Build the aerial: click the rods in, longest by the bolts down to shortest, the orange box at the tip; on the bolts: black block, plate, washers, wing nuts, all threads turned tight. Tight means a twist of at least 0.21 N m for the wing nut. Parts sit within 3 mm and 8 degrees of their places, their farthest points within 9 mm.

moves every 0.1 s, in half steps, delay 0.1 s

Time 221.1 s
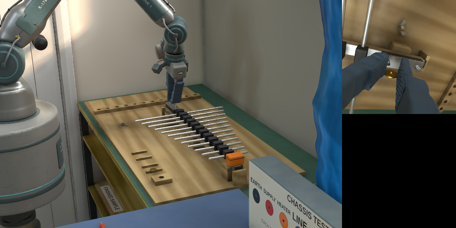C519 R491643718491597521465477591018e431515688

R486490507466444537500
R484494506459438540500
R483494503453434538500
R483494503451432535500
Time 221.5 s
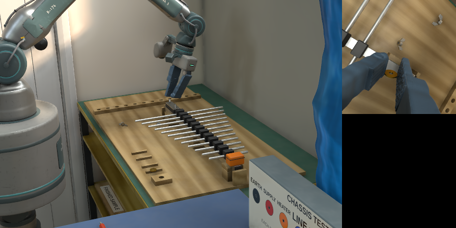C519 R488641720465593490438485577018e437524697

R486492503448432528500
R489492502447432522500
R493492503444432516500
R497490505442432512500
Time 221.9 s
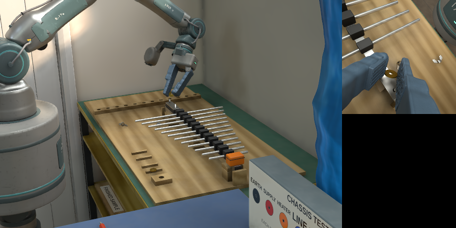C519 R486640720465574443411492545018e441539715

R498490506442430505500
R499488509442430500500
R501488510444430494500
R502488511444430490500
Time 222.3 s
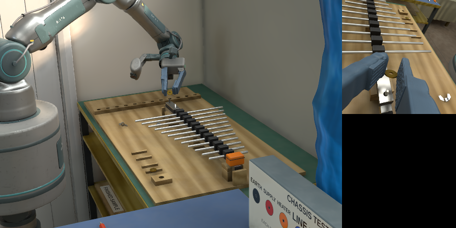C519 R486638722499543410400499500018e434547731

R503488514448432485500
R502492516452436482500
R501510513466454487500
R501524506480474494500
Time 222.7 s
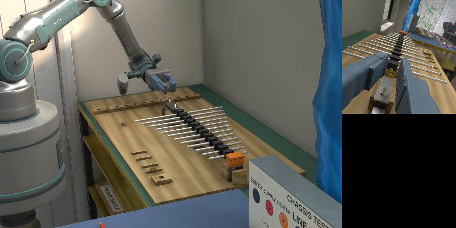C519 R487636725544508411410501456018e425552743

R502522501
R499508497
hold
hold
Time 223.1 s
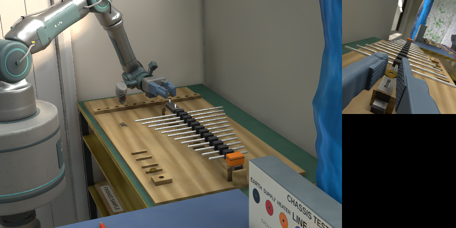C519 R487640726550502413413500450018e425557746

hold
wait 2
R499496494
hold
hold
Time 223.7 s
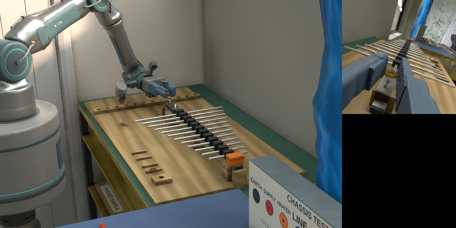C519 R487640726550503413413500450018e425557746

hold
R501504496
R502510494501498498500
R501514496
R499510497
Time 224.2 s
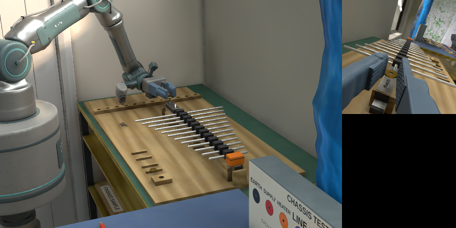C519 R488641725550503414414500450018e425557746

hold
hold
hold
R498502499
R498504499
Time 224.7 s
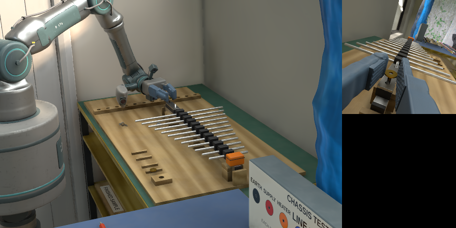C519 R488643725551503414414500449018e425559746

R498506499
R499504497
R499504497
hold
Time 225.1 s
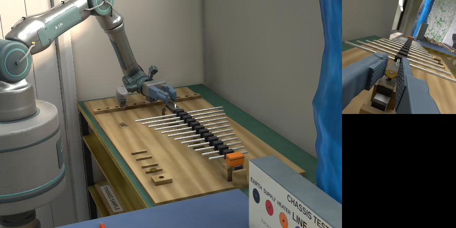C519 R488644725551503414414500449018e426560746

hold
hold
R497496498500500500506
hold
hold
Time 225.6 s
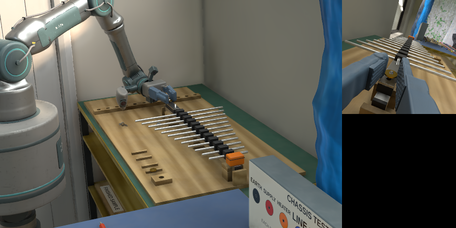C519 R488645725551502414414500449018e426560747

hold
hold
hold
R499486497
R499466497
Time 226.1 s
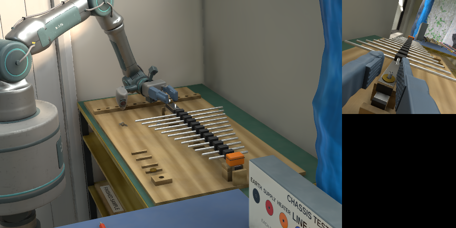C519 R488645725551502414414500449024e425560747

R496454485508512503500
R490458465524532511500
R487472443537552517500
R484486434544564520500
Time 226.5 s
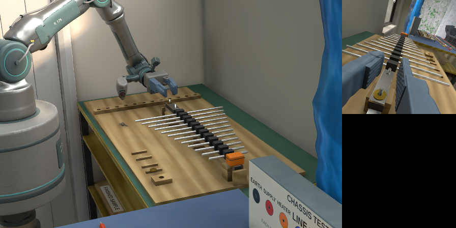C519 R487637721538513409408501461024e426552743

R480500432546570518500
R478502435546572514500
R477502437545574508500
R479500438542576502500
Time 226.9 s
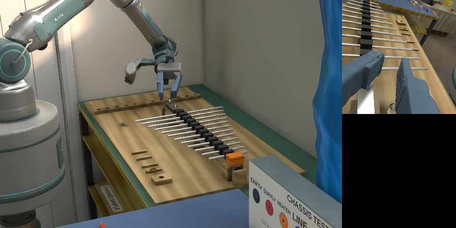C519 R483637708491544411400495508024e434543728

R480502439537578498500
R481502442534580496500
R483502443529580493500
R484500444525582490500
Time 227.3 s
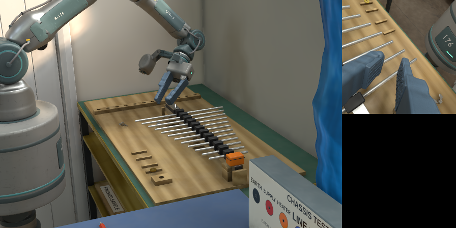C519 R479638697450564442418488556024e443537708

R486500445521582490500
R489500445518584491500
R490502446513584492500
R490502446510584492500
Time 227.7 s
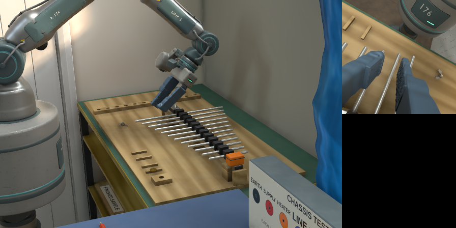C519 R477638687435573480454483587024e447532687

R492502447507584493500
R495502446506584494500
R496502445504586498500
R496504445503586499500
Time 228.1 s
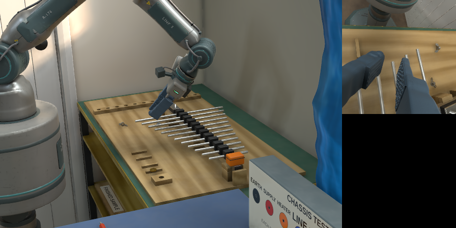C519 R476639676439576523510478597024e445527666

R498504446503584502500
R499504444504584505500
R501504443504584505500
R500504442506584506500
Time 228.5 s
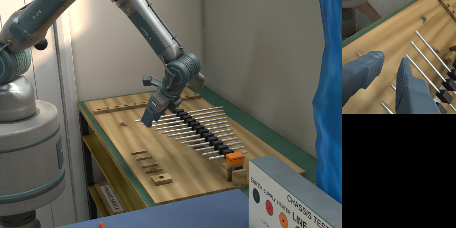C519 R476641663466573559569476569024e439524648

R500506442507584507500
R501506441509584508500
R502506439510584507500
R502506439513584506500
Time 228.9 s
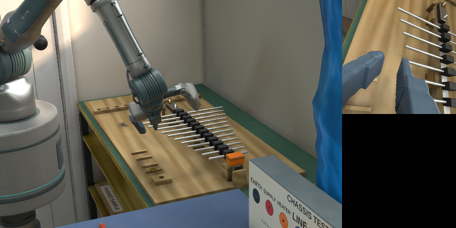C519 R477642653497569572594478524024e430521634

R501508436514582504500
R503508435515582503500
R503510435516582501500
R501510433517584499500
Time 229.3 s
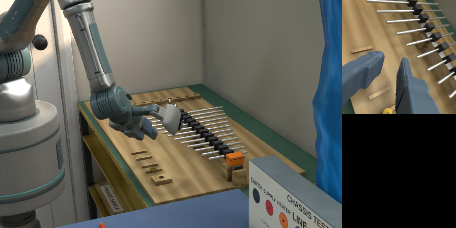C519 R477644638542561567590483459024e421520623

R502510432517584497500
R502510432516584494500
R502524439514572493500
R499544454509552494500
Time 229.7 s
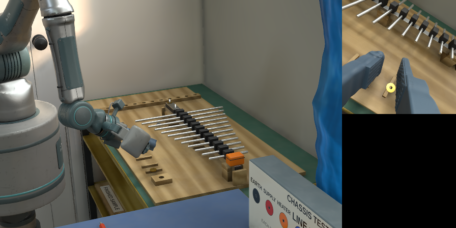C519 R478647624576553539552489415024e415521616

R499556473505530496500
R499552490501514498500
R498536499
R499516502
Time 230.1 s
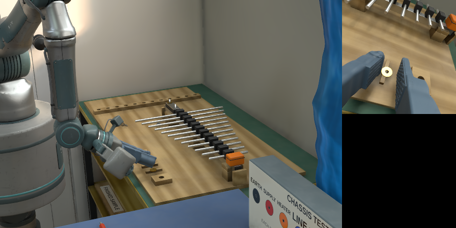C519 R478657619583550526534491406024e419531609

hold
hold
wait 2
R498496503
R498496506
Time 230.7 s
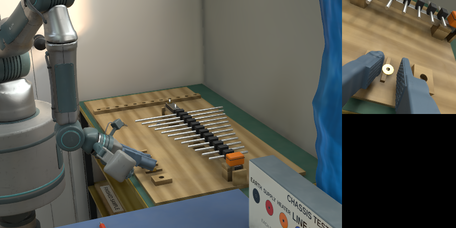C519 R478659619583550526534491407024e421533607

hold
R498498503
hold
hold
R507508504
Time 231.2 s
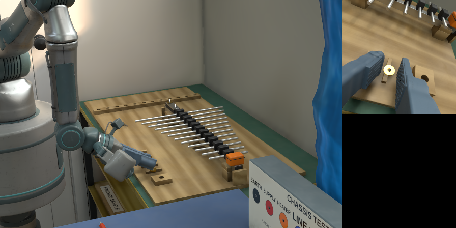C519 R478659619583550526534491407024e421533608

R514518507
R521522509
R516514508
R508506506
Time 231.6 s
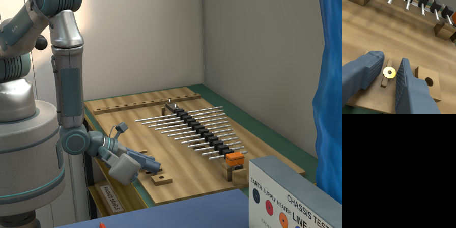C519 R481662620583550526534491407024e424536608

hold
R499500502
R499500502500500500492
hold
hold
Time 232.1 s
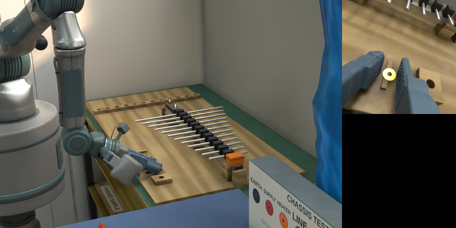C519 R482663621583550526534491407024e425537608

hold
R499500502
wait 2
R499478502
R499454504500498500500
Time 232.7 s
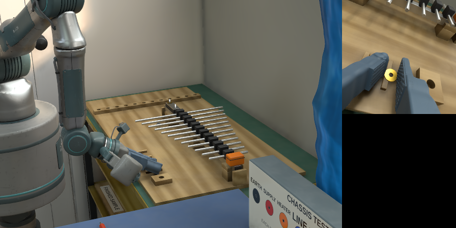C519 R482663621583550526534491407017e425537608

R501428527500488500500
R505424554500478500500
R510442583500466500500
R511468599501458498500
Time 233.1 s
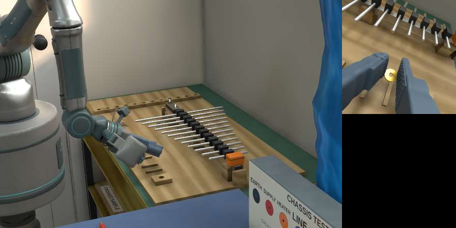C519 R483650628580550534543491410017e421526615

R511482603501454498500
R511484603501454498500
R510482605498454499500
R510484605500454500500
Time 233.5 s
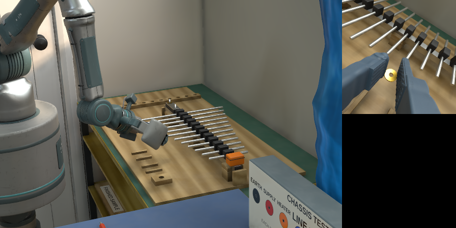C519 R486646648566550556568491428017e425523624

R508484604501454498500
R509484602501454498500
R509482602501456498500
R509482602500456500500
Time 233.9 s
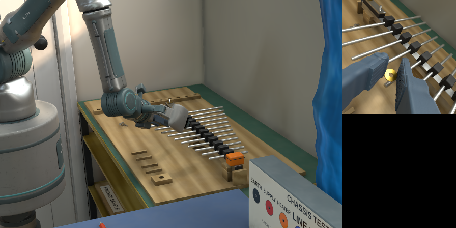C519 R488644669545550574588490453017e431522634

R508484601500456500500
R508484601501454498500
R508484601501456498500
R508484601501456498500
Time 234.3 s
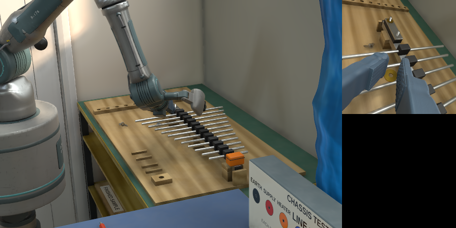C519 R490641689520550584598490482017e438523646

R509482599501456498500
R508482596501456498500
R508484596500456500500
R507488591500458500500
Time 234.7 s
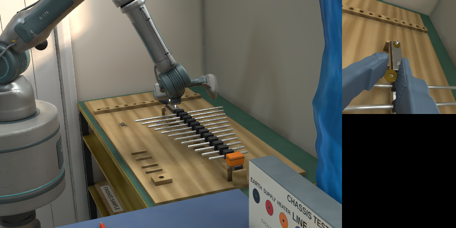C519 R492638709493550586599490513017e444527659

R505500568501470498500
R502512540501482498500
R499512516
hold
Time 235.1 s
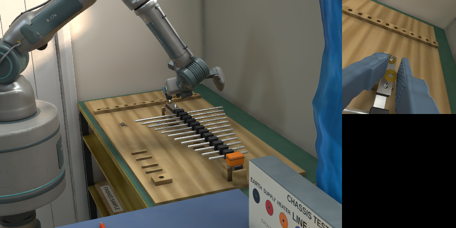C519 R494639721476550583594490533017e449532669

hold
hold
hold
hold
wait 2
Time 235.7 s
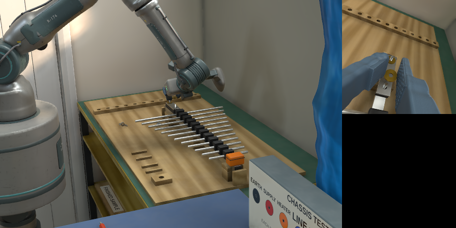C519 R494639721477550584594490532017e449533669

R498498499
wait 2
R497498501
hold
R497504501500498500500
R498512496501496503500
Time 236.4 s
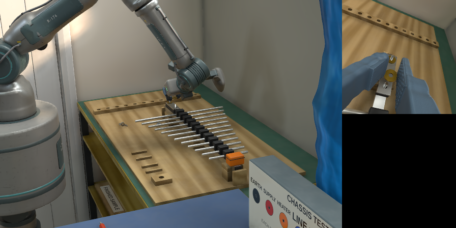C519 R494639721477550584594490532017e450533669

R498518496501496503500
R499514497
R498510499500498500500
R497508501
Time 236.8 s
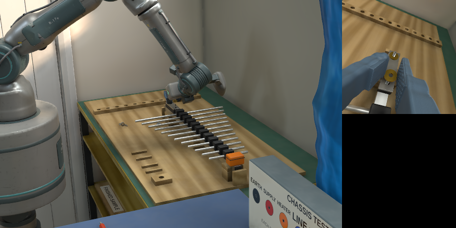C519 R494643720474549583594491534017e452537669

R497506501
R499502502498500499500
hold
hold
